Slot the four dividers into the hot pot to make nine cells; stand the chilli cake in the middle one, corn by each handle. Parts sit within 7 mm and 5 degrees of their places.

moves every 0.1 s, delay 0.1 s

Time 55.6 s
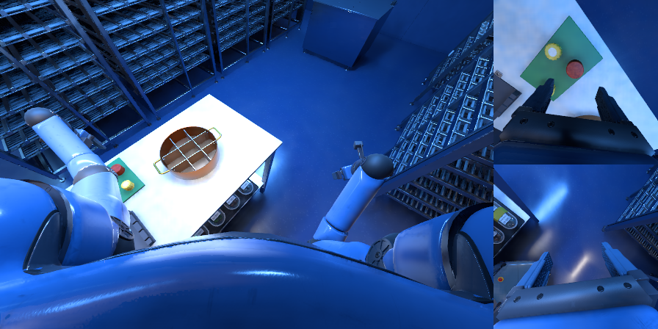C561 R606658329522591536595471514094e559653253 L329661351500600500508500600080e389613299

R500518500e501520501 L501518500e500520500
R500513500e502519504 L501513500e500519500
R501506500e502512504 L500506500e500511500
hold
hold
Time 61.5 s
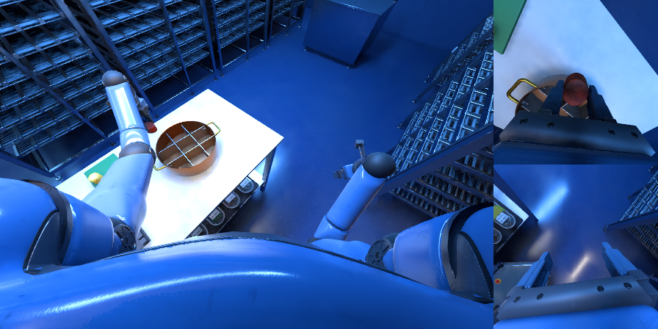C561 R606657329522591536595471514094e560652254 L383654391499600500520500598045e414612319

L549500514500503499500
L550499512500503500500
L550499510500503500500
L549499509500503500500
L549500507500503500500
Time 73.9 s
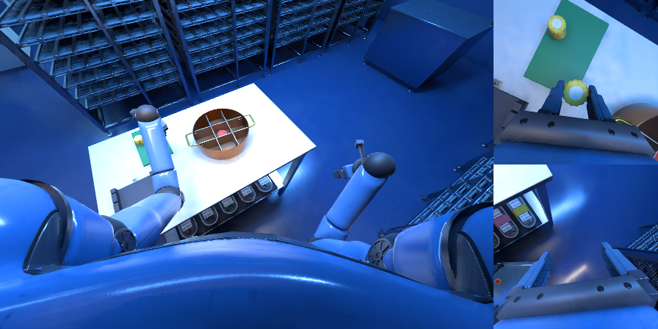C561 R606657329522591536595471514094e560652254 L393662381469591529567500574044e432641294

L551485513500512500500
L551488513500513500500
L552492512500513500500
L552495512500513500500
L552500512500513500500
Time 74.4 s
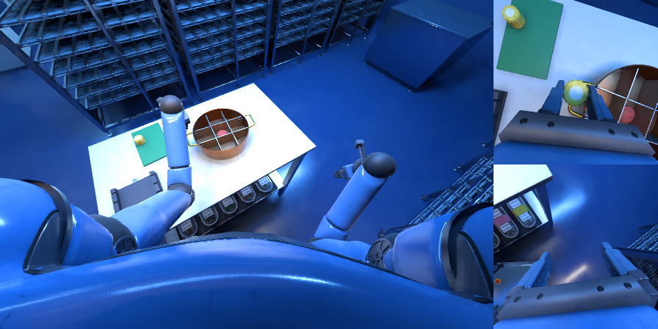C561 R606657329522591536595471514094e560652254 L421656387476591535583501556044e441640297

L550505512500512499500
L539511509500509499500
L526516506500506500500
L513514503500504500500
L504508501
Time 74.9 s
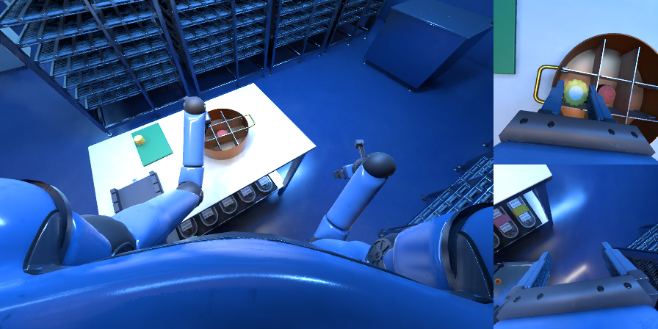C561 R606657329522591536595471514094e560652254 L442661393482591538591501541044e448640297

L500503499
hold
hold
L500505500500499499500
L500511500
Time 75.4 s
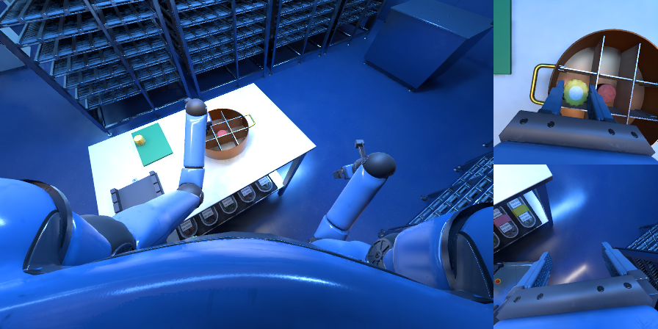C561 R606657329522591536595471514094e560652254 L443662393483591538592500540044e449640297

L499516500501500499500
L500518500
L500520499
L500520499
L500520500
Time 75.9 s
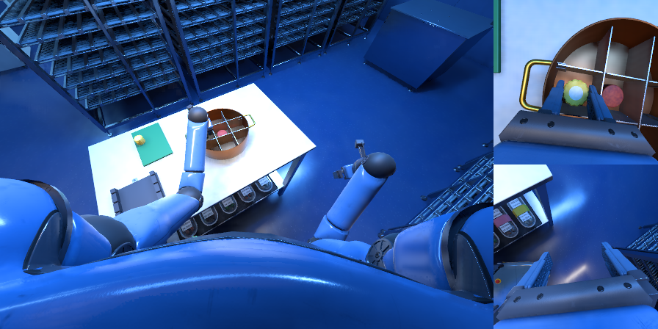C561 R606657329522591536595471514094e560652254 L443672393484591539591499541044e449642294

L500520500
L500519500
L500517499
L500513499
L500509500
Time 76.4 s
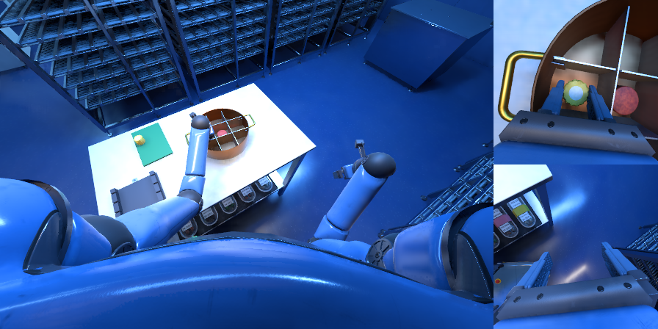C561 R606657329522591536595471514094e560652254 L443683392484591539591499541044e448643291

L500504500
hold
hold
L500500501500500500500
hold
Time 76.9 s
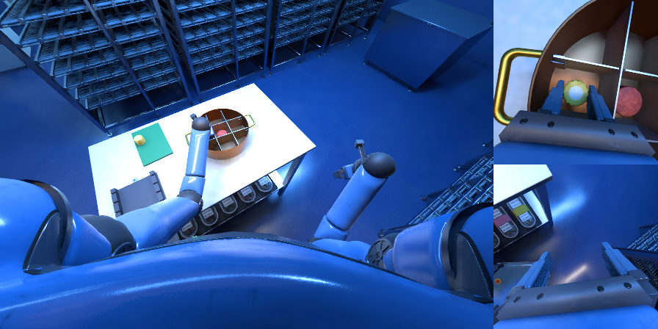C561 R606657329522591536595471514094e560652254 L443684393484591539591499541044e448643291

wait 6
L500500500500500500514
L500500500500500500508
hold
hold
hold
hold
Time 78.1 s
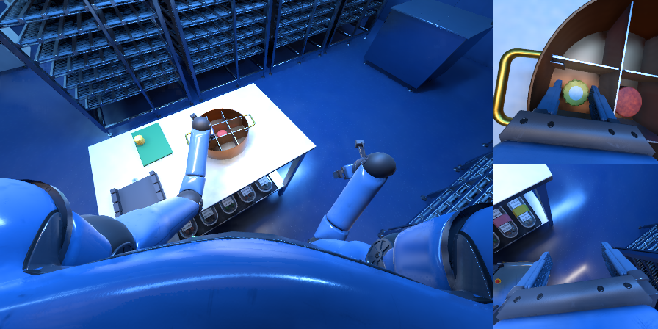C561 R606657329522591536595471514094e560652254 L443684393484591539591499541052e448643291

hold
L500492499
L500481499
L500468500
L500457500
L489457500499498500500
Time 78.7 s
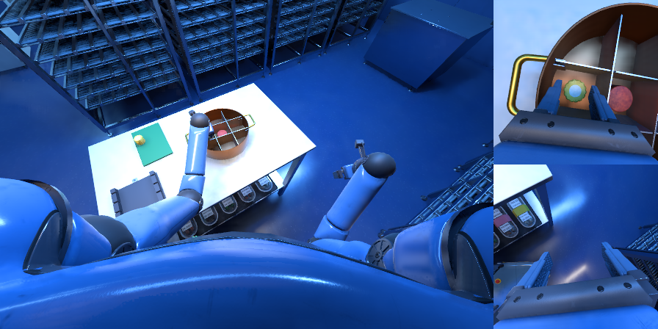C561 R606657329522591536595471514094e560652254 L443676393484590539591499541052e448643292

L472465500499495500504
L458477500499493500500
L451488500500492500500
L448496500500492500500
L447498500500491501504
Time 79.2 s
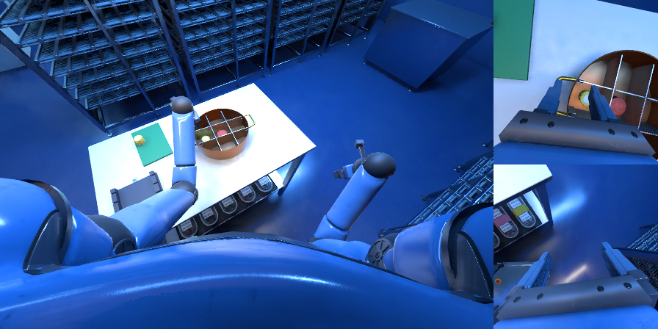C561 R606657329522591536595471514094e560652254 L426660393480591537587499549056e443639298

L447499500500491501500
L448500499500491500500
L448499499500491500500
L448499499500492501505
L448499500500492501500
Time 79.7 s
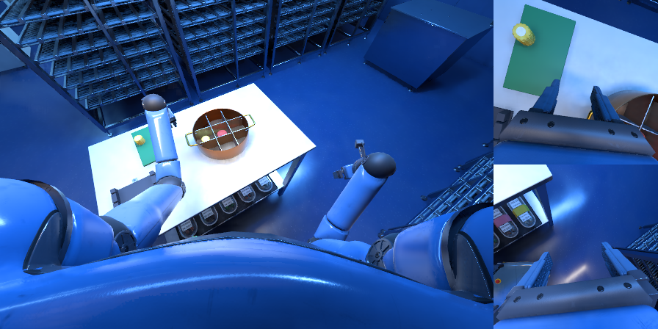C561 R606657329522591536595471514094e560652254 L397660393474591533578499563060e432636302

L448500499500491500500
L448500500500491500500
L449501500500492501505
L450504499500492501500
L451509499500492501500
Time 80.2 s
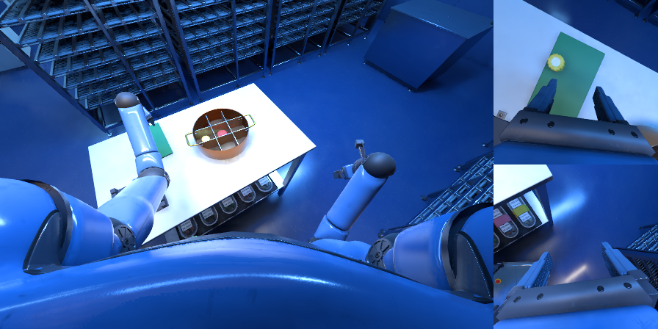C561 R606657329522591536595471514094e560652254 L369660392469591528567500574070e420628306

L461515499500494501500
L474520499500496500500
L487517500500497500500
L496510501
L500505500
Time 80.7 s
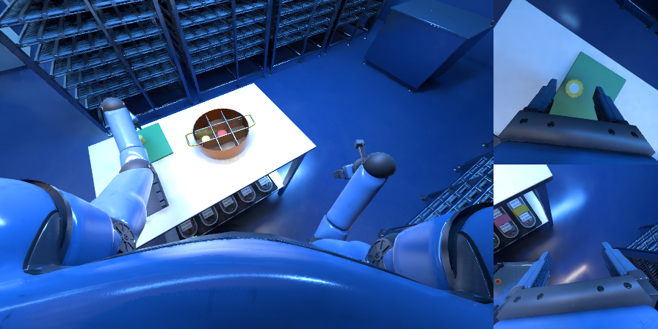C561 R606657329522591536595471514094e560652254 L351668392467591524559500581070e411621309

hold
hold
L500501500
L500509500
L500517500501501501493
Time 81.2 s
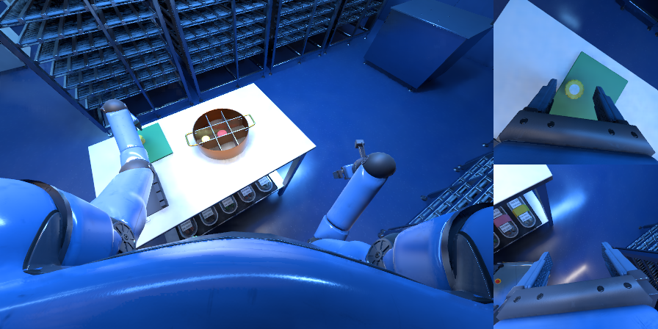C561 R606657329522591536595471514094e560652254 L350670392466591524559500581070e411621309

L500523500
L500525500
L500519500
L501513499
L501507499
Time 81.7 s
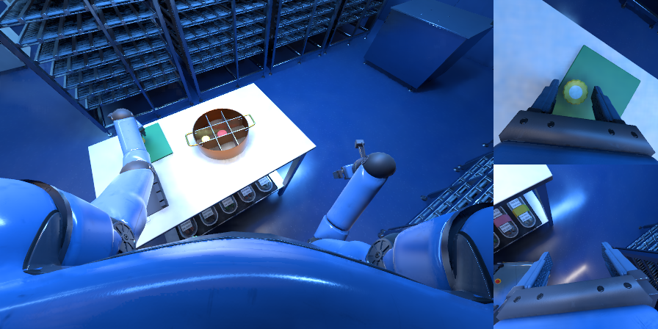C561 R606657329522591536595471514094e560652254 L350681392465590525559500581063e411622309

hold
hold
L500499500500500500475
hold
hold
hold
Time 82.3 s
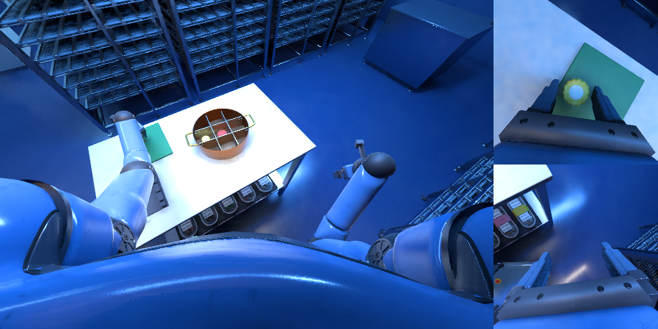C561 R606657329522591536595471514094e560652254 L350683392465590525559500581061e411622309

hold
hold
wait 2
L500491500
L501481500
L505470501
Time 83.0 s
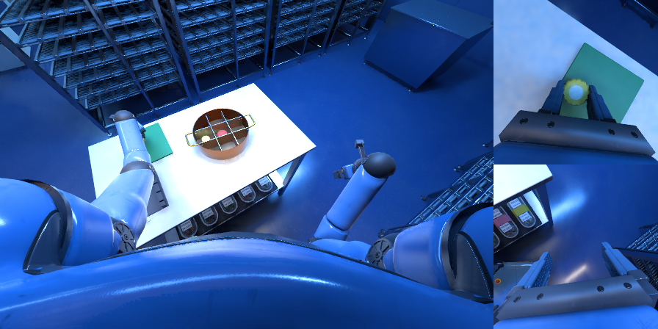C561 R606657329522591536595471514094e560652254 L350681392465590525559500581044e411622309

L513465502500501500500
L527468504500503500500
L541476506500505500500
L548483507500505500500
L551487507499506499500
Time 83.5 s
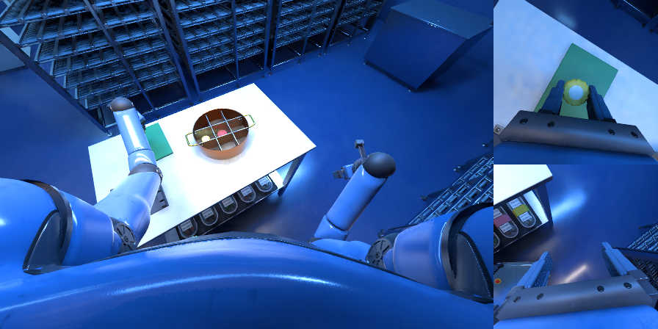C561 R606657329522591536595471514094e560652254 L362666394466590527563500578044e417626308

L552489508499506499500
L553491508500506500500
L553491508500506500500
L553492507500506500500
L552492508500506500500
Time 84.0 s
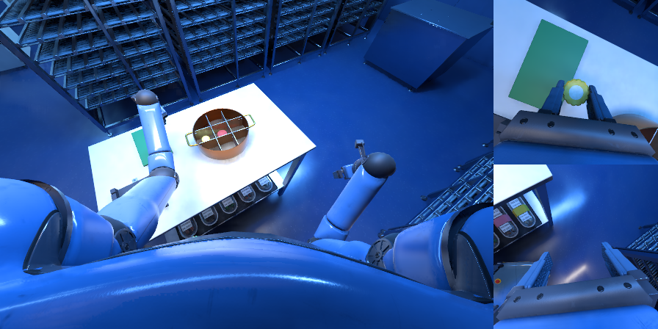C561 R606657329522591536595471514094e560652254 L390660398470590530571500571044e429631307

L553494508500506500500
L553494508500506499500
L553495507500506499500
L552495507500505500500
L552496507500505500500
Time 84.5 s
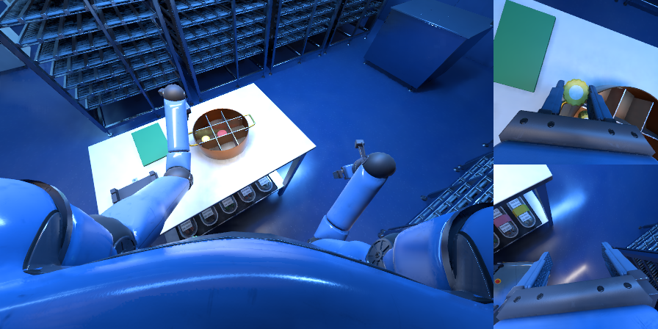C561 R606657329522591536595471514094e560652254 L419656402474590534578500562044e441632308

L553497508500506500500
L553497508500506500500
L553498508500506499500
L553499507500506499500
L553500507500506500500
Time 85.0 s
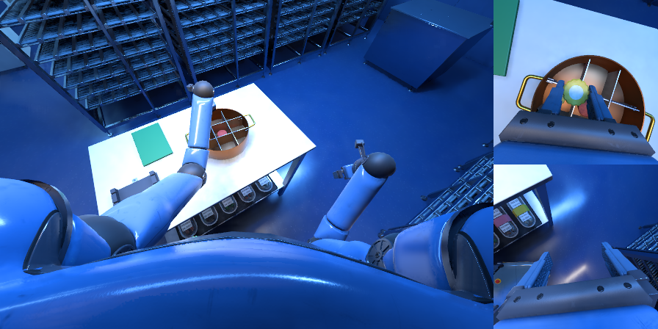C561 R606657329522591536595471514094e560652254 L448655407477590536584500554044e453629311

L553500507501506500500
L552503507501506500500
L550505507500506499500
L541510506500505499500
L530513504500503500500
